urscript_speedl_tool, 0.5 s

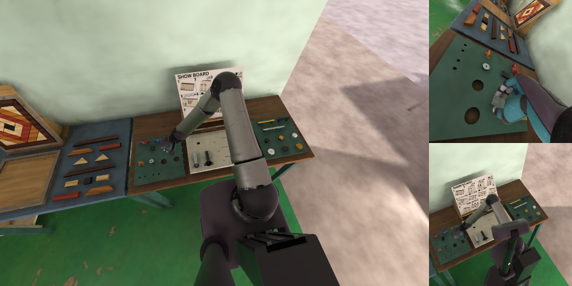R -277 822 418, 1 100 0, -98 1 18, 21, tips 15 29 124, 24 64 125, 6 65 125, -9 41 58, -21 40 53. Base. Head -12 60. Camera 1752, 0 87 50, 100 0 0

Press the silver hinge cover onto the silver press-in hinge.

speedl(in_tool([0.022, -0.216, -0.004, 0.29, -0.07, -0.57]), a=5)
rq_move(238)
set_thumb([0.001, -0.004, 0.001])
set_index([0.000, 0.003, 0.002])
set_middle([0.001, 0.002, 0.001])
set_ring([-0.001, 0.002, -0.003])
set_little([-0.001, 0.001, -0.002])
set_base([0.000, 0.000, 0.000])
set_head([0.00, 0.00])
